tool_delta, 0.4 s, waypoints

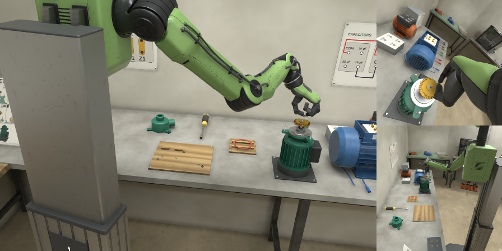R 444 530 1110, 0 100 0, 96 0 -26, 0, tips 17 35 106, 19 55 107, 6 45 63, -10 43 56. Base. Camera 767, 1 46 89, 100 -2 0

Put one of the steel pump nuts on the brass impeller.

R510499513500500490499t500506497i501495498m500500500r500501499 B500500500
